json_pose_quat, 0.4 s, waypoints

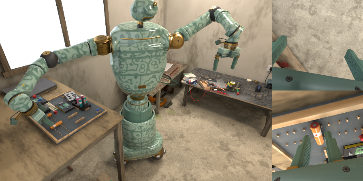R 395 -556 55, -28 32 -91, -77 -64 1, 27. L 341 455 252, 0 0 -100, 0 100 0, 110. Base. Camera 1129 -240 629, -85 17 -50, 20 98 0
{"right": {"position": [0.395, -0.556, 0.055], "rotation": [0.086, -0.885, 0.413, 0.198], "gripper": 0.027}, "left": {"position": [0.341, 0.455, 0.252], "rotation": [0.000, 0.000, -1.000, 0.000], "gripper": 0.110}, "base": [0.000, 0.000, 0.000]}

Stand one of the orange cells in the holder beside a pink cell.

{"right": {"position": [0.397, -0.555, 0.025], "rotation": [0.087, -0.884, 0.414, 0.198]}, "left": {"position": [0.342, 0.456, 0.252]}}
